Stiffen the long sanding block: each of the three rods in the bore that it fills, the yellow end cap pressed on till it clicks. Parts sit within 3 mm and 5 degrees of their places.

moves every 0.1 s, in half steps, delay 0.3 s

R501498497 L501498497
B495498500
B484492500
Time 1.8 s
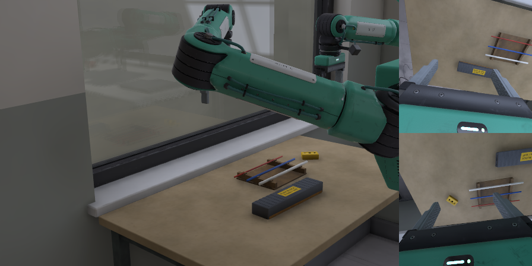C516 R601591660501600500433500426110e683550701 L514577610500600500568500573110e502538518

B470485500
B461480500
L512492498 B460480500
B468484500
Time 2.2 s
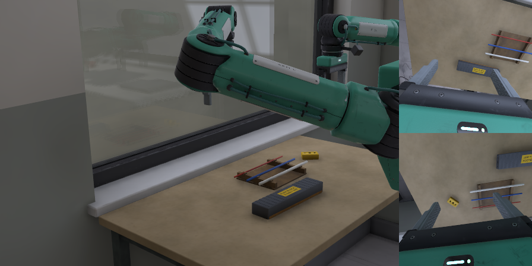C516 R604591659501600499433500426110e686550700 L517578609501600500568499573110e505538517

B482491500
hold
hold
hold
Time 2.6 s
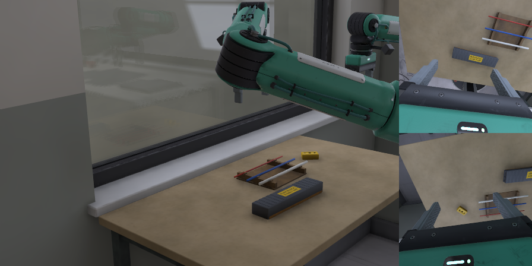C516 R624591654500600500433500426110e704550695 L537577604500600500568500573110e523538512

hold
hold
R504498499
hold
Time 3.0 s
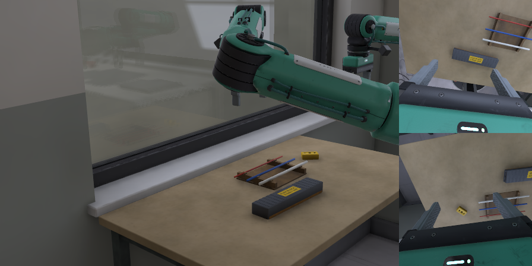C516 R622591654501600499433500426110e704550695 L534578605501600500568500573110e523538512

hold
hold
R502500499
R493514511505508503500
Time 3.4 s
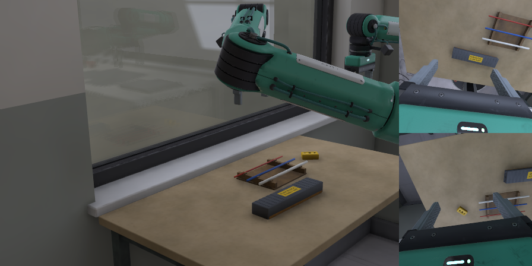C516 R622591654501600499433500426110e704550695 L535578604501600500568500573110e523538512

R483532525510516505494
R472552541517524507500
R463568553522532509495
R457578561525538513500
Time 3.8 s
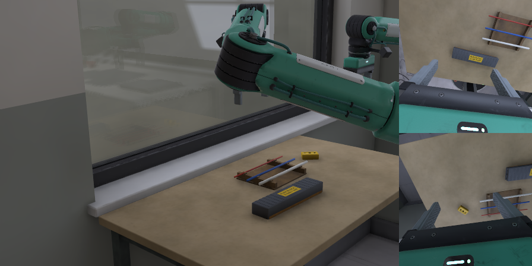C516 R621595657499600503429502430104e704551696 L535577604500600500568500573110e523538512

R457582565525540513495e472524503
R457582567527540512500
R457582565528538514495
R457582565528540514500
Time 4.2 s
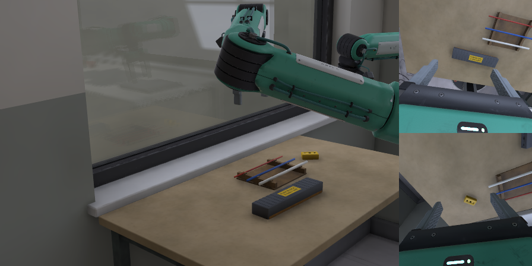C516 R612611670495598521413506452094e699556697 L535577604501600500568500573110e523538512

R459582565528540514496
R460576562525536513500
R466568556523532511500
R474550543518526509500
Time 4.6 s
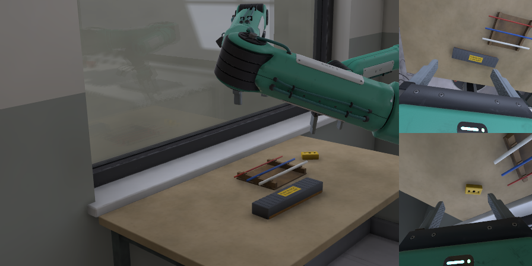C516 R604627683496592539403506477085e692562697 L535577604500600500568500573110e523538512

R482534527513518506500
R492516513508510504500
hold
hold
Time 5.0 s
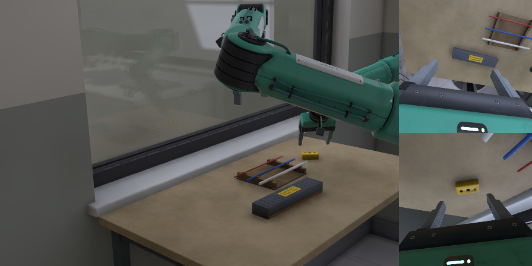C516 R597640694500585552400501499085e682569696 L535578604501600500568500573110e523538512

hold
hold
hold
hold
R503496497
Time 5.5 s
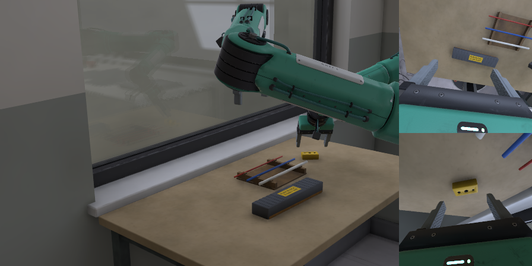C516 R596642695501584554400500502085e680571695 L535577604501600500568500573110e523538512

hold
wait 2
R500512506500498500500
R498526511500498500495
R499536515502498499500
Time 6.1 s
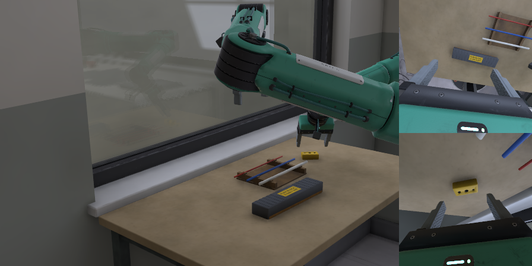C516 R597642694501584554400500502085e680571695 L535577604501600500568500573110e523538512

R499542515503498501496
R500538513
R501526508
R501514502
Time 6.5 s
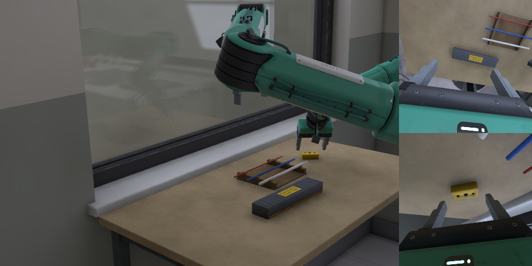C516 R596647697501584555400500501080e680573695 L535577604501600500568500573110e523538512

hold
hold
R502496499500500500460
R502496499500500500460
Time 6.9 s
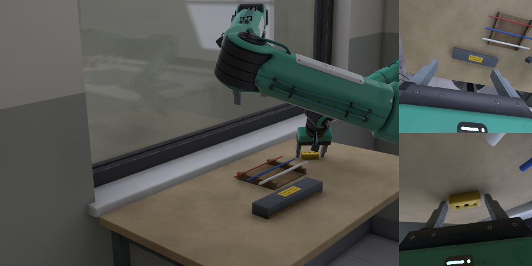C516 R596654699500583555400500500076e680576695 L535577604501600500568500573110e523538512

R502498499500500500460
R499498498500500500460
R499498498500500500490
R502498499500500500490
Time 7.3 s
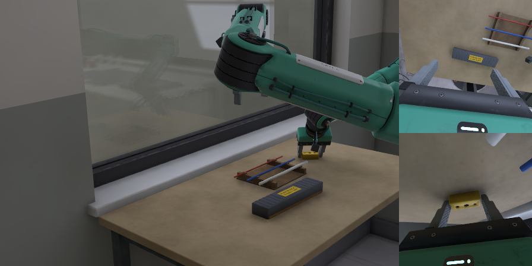C516 R596653699500584555400500500057e680576695 L535577604501600500568500573110e523538512

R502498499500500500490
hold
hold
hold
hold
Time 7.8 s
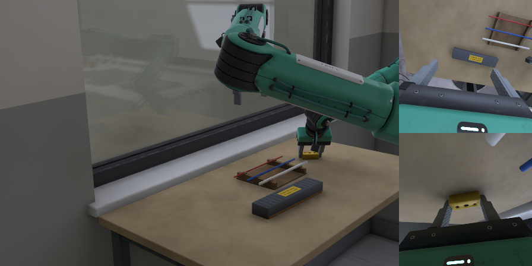C516 R596653699500584555400500500057e680576695 L535577604501600500568500573110e523538512

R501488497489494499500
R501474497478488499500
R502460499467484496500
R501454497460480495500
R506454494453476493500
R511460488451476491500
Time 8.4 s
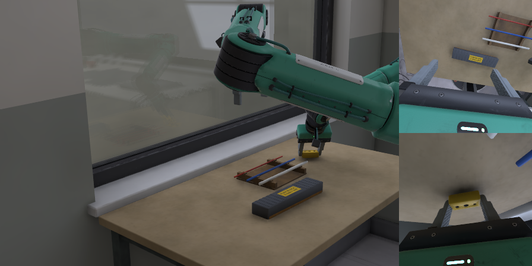C516 R596650699498589546400501494057e684574696 L535577604501600500568500573110e523538512

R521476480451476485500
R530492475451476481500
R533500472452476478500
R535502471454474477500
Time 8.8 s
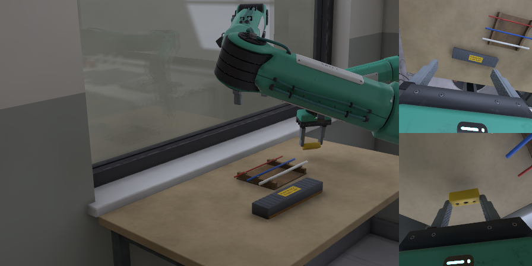C516 R597641697499599512403502477057e690572697 L535577604501600500568500573110e523538512

R535500471455474479500
R535500471454476477500e468520494
R535498473454476477500e466520493
R534500476454476477500e459524491
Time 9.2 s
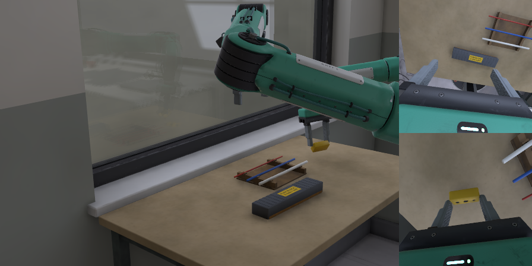C516 R603641692513597482408505460057e688574697 L535577604501600500568500573110e523538512

R527510480461478479500e450524490
R516518486468480479500e440512484
R509524490475484481500e439508483
R504528494480488484500e440510480
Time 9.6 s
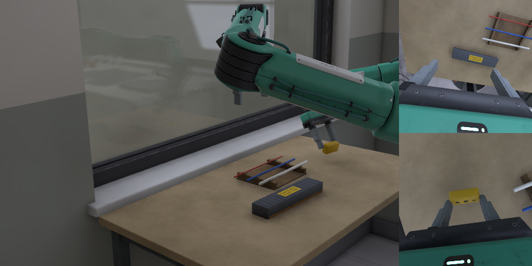C516 R611641687534583455418502443057e683579696 L535578604500600500568500573110e523538512

R505530496485488486500e440518480
R503528497487488487500e442518478
R503526497487490487500e439508474
R501520497490492489500e440498474
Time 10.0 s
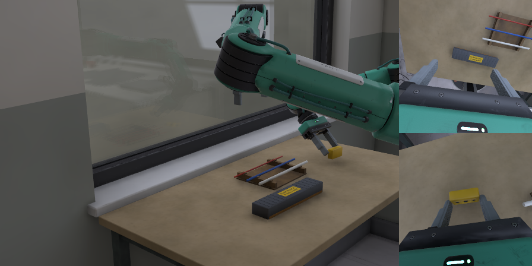C516 R613647685550566444425500433057e671581693 L535578604501600500568500573110e523538512

R500512500e463498483
Re483500493
hold
hold
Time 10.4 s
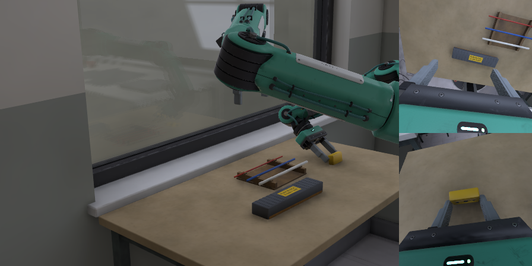C516 R613651685561553441431500428057e658581687 L535577604500600500568500573110e523537512

R502506499506500506500
R501502497510500511500
R503500497513500514500
R503500497513500514500
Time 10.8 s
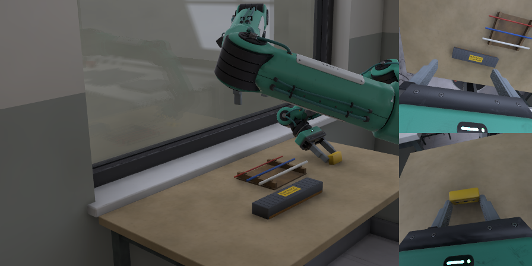C516 R613651685561553442431500427057e658580687 L535577604501600500568500573110e523538512

R504498499513500513500
R501498497510500511500
hold
R501498497503502503500
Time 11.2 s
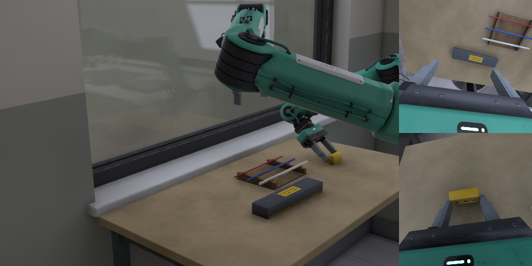C516 R613651684557562446432500427057e663576690 L535578604501600500568500573110e523538512

hold
R502498499500500500500
hold
hold
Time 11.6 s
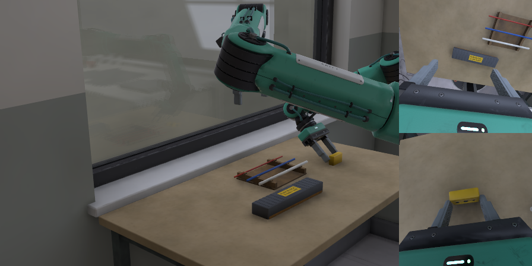C516 R613651684553568449431500427057e666574691 L535577604501600500568500573110e523538512

R502498499500500500527 L513516502500488500497
R502494499 L527536506500474500492
R502476499 L540556512500462500500
R501452497 L552570516500450500494
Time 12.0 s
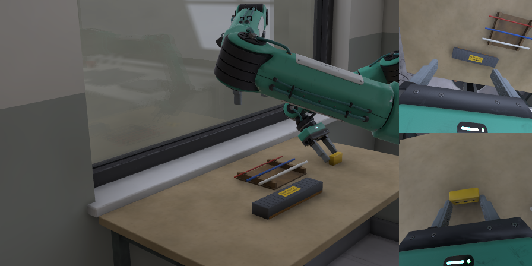C516 R613651684554567449431500427057e666574691 L535577604501600500568500573110e523538512

R498434494500504500500 L559580518501444502500e500510530
R493432492500510500489 L561584517503442501496
R480450486500520500500 L563584517502440499500
R465476478498530501480 L561584517501440497500
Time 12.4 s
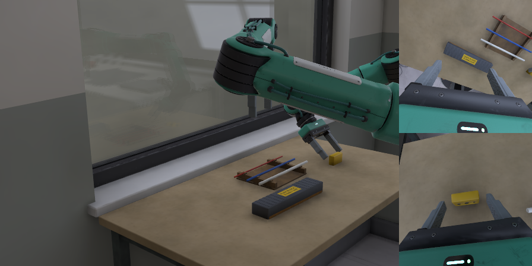C516 R613646684554567449431500427084e667572692 L543589607500600500545500589096e523540515

R452492470497544499500e489506498 L561586517500440500500
R441498463496554499487 L561586517500440500500e506522555
R434500461496558499500 L561584519502440499500e509524558
R432500462496560499491 L561582517502440499500e512526561
